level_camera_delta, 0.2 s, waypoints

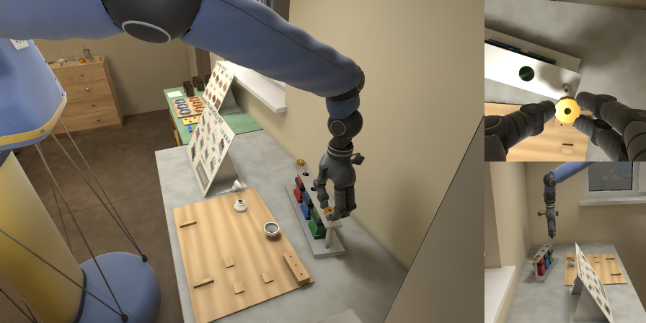R 229 537 571, 0 100 -1, 36 -1 -93, 22, tips 0 -23 177, 15 22 178, -15 22 178. Base. Camera 1471, -2 54 84, 100 4 0

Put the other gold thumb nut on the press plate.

R505502503500500500485t500506498i500494498m500496499 B500500500
